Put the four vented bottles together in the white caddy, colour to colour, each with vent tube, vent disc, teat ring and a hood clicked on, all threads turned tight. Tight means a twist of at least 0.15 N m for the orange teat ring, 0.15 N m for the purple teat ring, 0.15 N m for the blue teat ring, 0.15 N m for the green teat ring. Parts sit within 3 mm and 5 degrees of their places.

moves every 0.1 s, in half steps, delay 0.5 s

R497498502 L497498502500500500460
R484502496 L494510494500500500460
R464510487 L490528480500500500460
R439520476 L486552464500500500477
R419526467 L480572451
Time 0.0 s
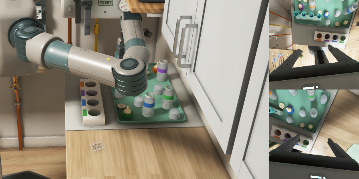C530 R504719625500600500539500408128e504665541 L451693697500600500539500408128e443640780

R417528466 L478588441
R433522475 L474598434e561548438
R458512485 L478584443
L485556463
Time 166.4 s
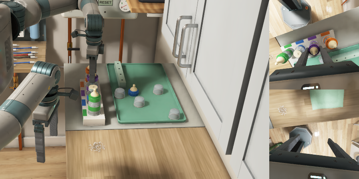C530 R443724520500600500489500401128e413667442 L467740666500600500511500599049e442675748

L498504501500654500500e500500500
L498504501500654500500
L497504502500654500500
L497504502501656497500e501498497
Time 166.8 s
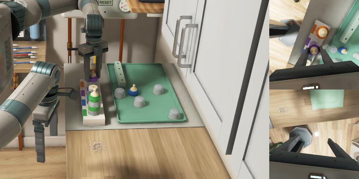C530 R443724520500600500489500401128e413667442 L466740666500600500580500560049e442675747

L497504502501656497500
L497504502501656497500
L498504501502654499500
L498504501500654500500e499498503
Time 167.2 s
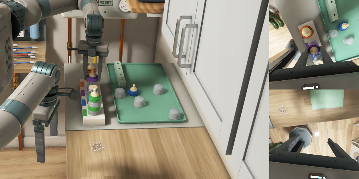C530 R443724520500600500489500401128e413667442 L466740666500600500597500474049e442675747

L499504503500654500500
L499504503500654500500
L499504503499654498500
L498504501499656498500e498496501
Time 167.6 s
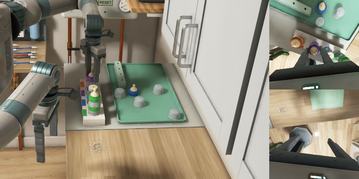C530 R443724520500600500489500401128e413667442 L466740666500600500556500417049e442674748

L498504501499648498500
L498504501500610500500
L498504501500566500500
hold
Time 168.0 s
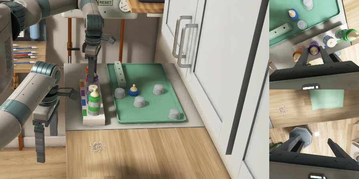C530 R443724520500600500489500401128e413667442 L466740666500600500480500402049e442674748

hold
hold
hold
L498498501
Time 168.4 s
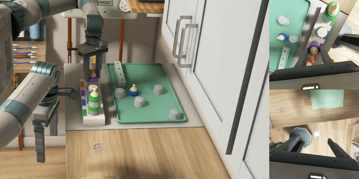C530 R443724520500600500489500401128e413667442 L466741667500600500421500439049e442673748

hold
hold
hold
L498500501500500500510
L497500499500500500509
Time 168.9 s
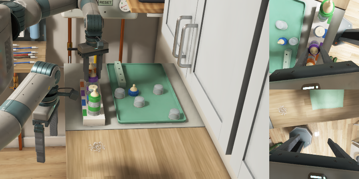C530 R443724520500600500489500401128e413667442 L466741667500600500416500446049e442673748

hold
hold
L497498499500496500500
L499498498499462498500
L499498498499416498500
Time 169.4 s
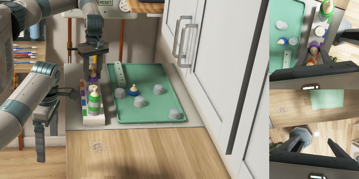C530 R443724520500600500489500401128e413667442 L466741667500600500416500446054e441673748

L499498498499376498500
L498498501500352500500e503498498
L498498501500344500500
L497498499500340500500
L499498498498340501500
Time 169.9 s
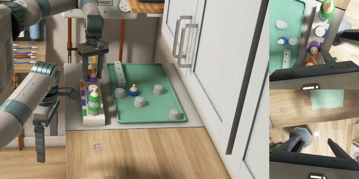C530 R443724520500600500489500401128e413667442 L466741667500600500418500443058e442673748

L497498499498338501500
L497500499498338501500e502498499
L498500501500338500500
L498500501500338500500
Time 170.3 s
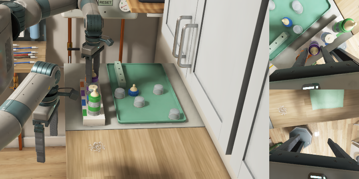C530 R443724520500600500489500401128e413667442 L466741667501600500483500401058e442674748

L497498499500340500500
L497498499499340498500
L497498499499340498500e499500503
L498498501499338498500
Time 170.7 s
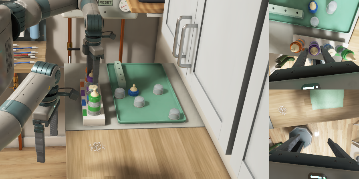C530 R443724520500600500489500401128e413667442 L466741666500600500554500416058e442674748

L498498501498338501500
L497498499498338501500
L497498499498338501500e500502500
L497500499500338500500
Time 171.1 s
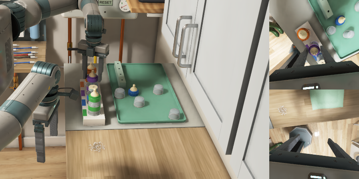C530 R443724520500600500489500401128e413667442 L466741666500600500600500496058e442675748

L498500501500338500500
L498500501500340500500e502500499
L498498501500340500500
L498498501500340500500
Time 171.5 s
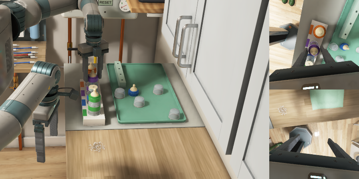C530 R443724520500600500489500401128e413667442 L466741666500600500569500572058e442675748

L497498499500338500500e503502498
L497498499500338500500
L497498499500342500500
L497498499500376500500e503500498
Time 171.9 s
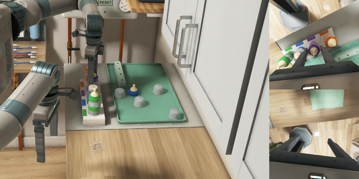C530 R443724520500600500489500401128e413667442 L466741666500600500502500600058e442675748

L497498499500422500500
hold
hold
hold
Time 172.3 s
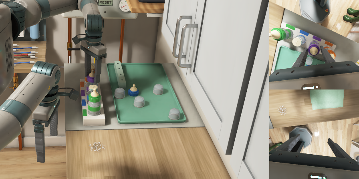C530 R443724520500600500489500401128e413667442 L466741666500600500427500568058e441675748

hold
L498500501500500500460
L498500501500500500460
L498500501500500500460
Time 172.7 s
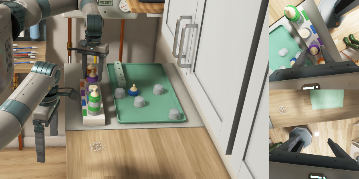C530 R443724520500600500489500401128e413667442 L466741666500600500402500521058e442675748

L498500501500500500490
L498500501500504500490
L498500501500538500490
L498502501502584499500
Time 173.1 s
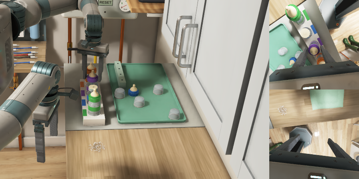C530 R443724520500600500489500401128e413667442 L466741666500600500402500519049e442675748

L498502501502624499500e503498501
L498502501502646499500
L498502501502656499500
L498502501500660500500
L498502501500662500500e502498499
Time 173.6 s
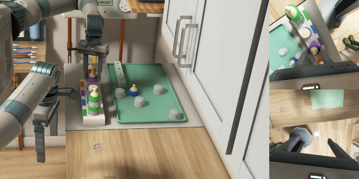C530 R443724520500600500489500401128e413667442 L466741666500600500403500523049e442675748

L498502501500662500500
L498502501500662500500
L498502501502662499500
L498502501502662499500e503500498
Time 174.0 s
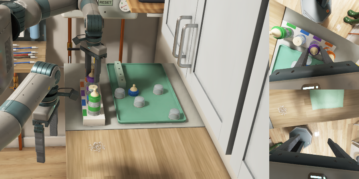C530 R443724520500600500489500401128e413667442 L466741666500600500447500585049e442675748

L498502501500662500500
L498502501500662500500
L498502501500662500500e502494499
L498502501500662500500
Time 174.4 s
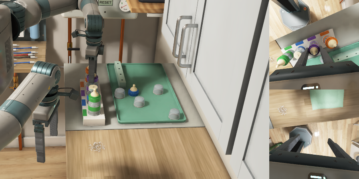C530 R443724520500600500489500401128e413667442 L466741666500600500529500596049e442675748

L498502501502662499500
L498502501502662499500
L498502501502662499500
L498502501500662500500e502500499
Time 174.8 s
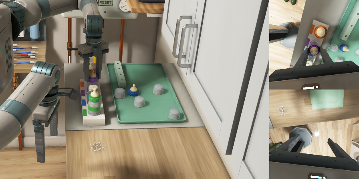C530 R443724520500600500489500401128e413667442 L466741666500600500591500542049e442675748

L498502501500662500500
L498502501500662500500
L498502501502662499500e503496501
L498502501502662499500
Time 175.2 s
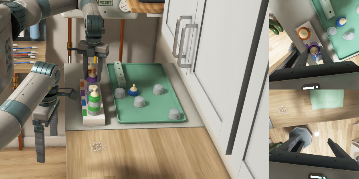C530 R443724520500600500489500401128e413667442 L466741666500600500592500460049e442674748

L498502501502662499500
L498502501502662499500
L498502501500662500500e502500499
L498502501500628500500
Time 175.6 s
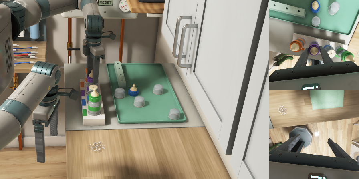C530 R443724520500600500489500401128e413667442 L466741666500600500541500409049e442674748

L500502500500582500500
hold
hold
hold
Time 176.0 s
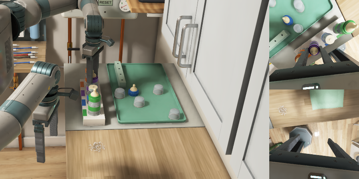C530 R443724520500600500489500401128e413667442 L466741666500600500458500409049e442674748

hold
L498498501
hold
hold
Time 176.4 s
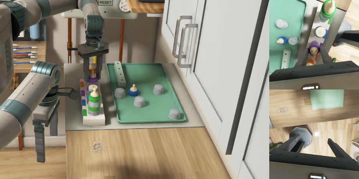C530 R443724520500600500489500401128e413667442 L466741666500600500417500445049e442674748

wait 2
L498500501500500500510
L497498499500500500509
hold
L497498499
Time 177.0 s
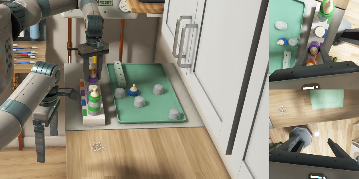C530 R443724520500600500489500401128e413667442 L466741666500600500416500446049e442674748

L499498498501476497500
L500498500501432497500
L497498499499390498500
L498500501500362500500e501502502
L497500499498350501500
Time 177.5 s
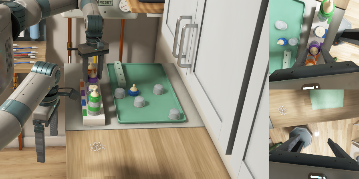C530 R443724520500600500489500401128e413667442 L466741666500600500416500446058e442674748

L498500501498346501500
L497498499500344500500
L497498499500344500500e503502498
L497498499500342500500
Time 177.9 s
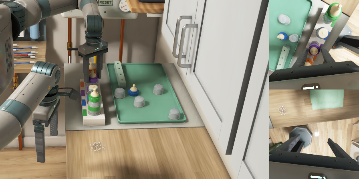C530 R443724520500600500489500401128e413667442 L467741666501600500432501426058e442674748

L497498499500342500500
L498500501499342498500e500500500
L498498501499344498500
L498498501497344499500
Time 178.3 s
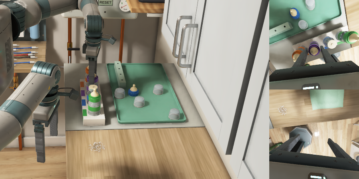C530 R443724520500600500489500401128e413667442 L467741666501600500505500400058e442675748

L497498499497344499500e501498497
L497498499498344501500
L497500499500344500500
L500498500500344500500
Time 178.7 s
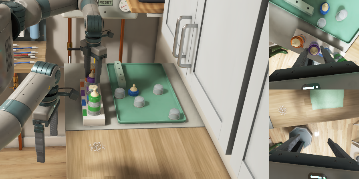C530 R443724520500600500489500401128e413667442 L466741666500600500577500436058e442675747

L500498500500376500500
L498498501500420500500
hold
hold
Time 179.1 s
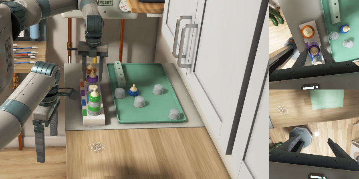C530 R443724520500600500489500401128e413667442 L466741666500600500597500523058e442675748

hold
hold
L497498499499500498460
L497498499499500498460
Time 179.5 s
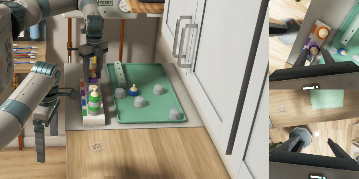C530 R443724520500600500489500401128e413667442 L467741666500600500568500573058e442675748

L497498499500500500460
L499498498500500500490
L499500498500502500490
L497502499500532500490e501494502
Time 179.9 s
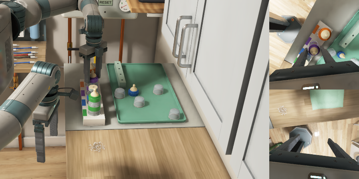C530 R443724520500600500489500401128e413667442 L466741666500600500563500578058e442675748

L496506500500574500500
L496508500500614500500
L496512500500638500500
L493516500500648500500e501504497
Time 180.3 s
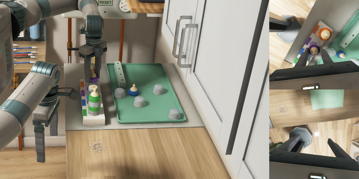C530 R443724520500600500489500401128e413667442 L466741666500600500563500578048e442676748

L493520500500650500500e501504497
L493520500500638500500
L493520500501620502500
L491520501501604502500
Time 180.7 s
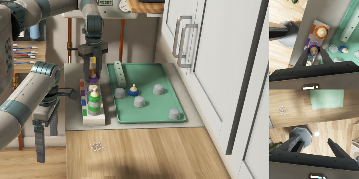C530 R443724520500600500489500401128e413667442 L466741666501600500587499550048e442675748

L491520501501594502500
L492518502501590502500
L492518502500588504500
L492516502500588504500e502500499
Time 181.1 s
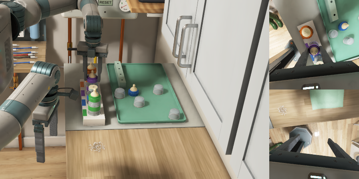C530 R443724520500600500489500401128e413667442 L466741666502600500599498485048e442674748

L494516501502588503500
L494516501501588502500
L495516503501588502500
L499500503500492500500
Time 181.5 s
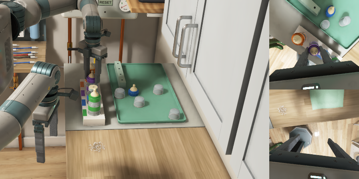C530 R443725520500600500489500401128e413667442 L466742666502600500578498437048e442675748

hold
hold
hold
hold
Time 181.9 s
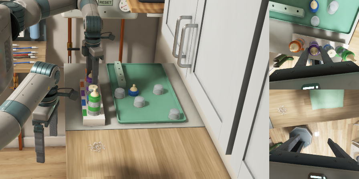C530 R443724520500600500489500401128e413667442 L466742666501600500543499410048e442674748

hold
L497500499500500500514
hold
L497496499
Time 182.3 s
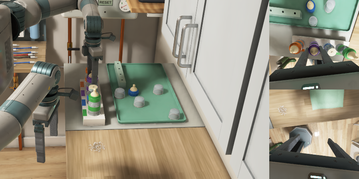C530 R443724520500600500489500401128e413667442 L466742666501600500544500410048e442675748

L497476499500496500500
L498450501499490503500
L507424503499466503500
L516410507499438503500e504456495
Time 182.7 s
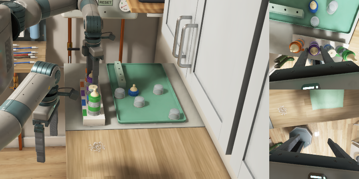C530 R443724520500600500489500401128e413667442 L466742666501600500546499411062e442675748

L534420514500418500500
L556438523500406500500
L582472532500394500500
L604500540500380500500
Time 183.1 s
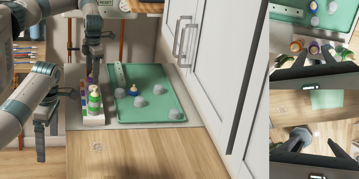C530 R443724520500600500489500401128e413667442 L466738666500600500548500412062e442673748

L616530545500370500500
L619552547502364499500e517514485
L618568546502360499500
L616576545502358499500
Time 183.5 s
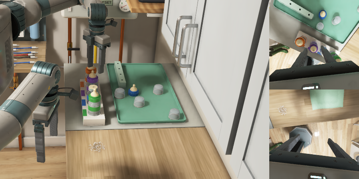C530 R443724520500600500489500401128e413667442 L471728668500600500575500434062e442668748

L608582545501362497500
L601582540501368497500
L587578536502382496500
L570570528502400496500
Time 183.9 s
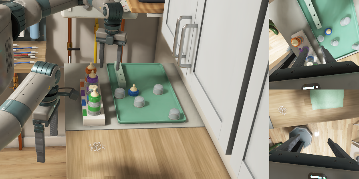C530 R443724521500600500489500401128e413667442 L489731675499600499600501502062e444670746

L546550519501432497500
L525530511501460497500
hold
hold
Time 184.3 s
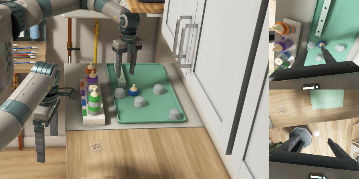C530 R443724520500600500489500401128e413667442 L506743681499600499573501568062e448675743

hold
hold
L499530498500502500500
L499562498e510522489
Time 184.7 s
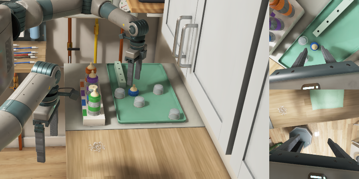C530 R443724521500600500489500401128e413667442 L514751684500600499544501590062e450677741

L499584498e508526490
L499584498500502500500
L499560498
hold
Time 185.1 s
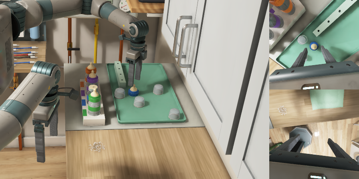C530 R443724520500600500489500401128e413667442 L514751684500600500542500591062e450678741

hold
hold
hold
hold
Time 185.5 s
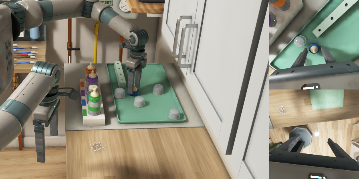C530 R443724521500600500489500401128e413667442 L514764684499600500543501590062e451682740

L498498501502500499460
L498498501502500499460
L498498501500500500460
L497498499500500500490
L497484499500494500490
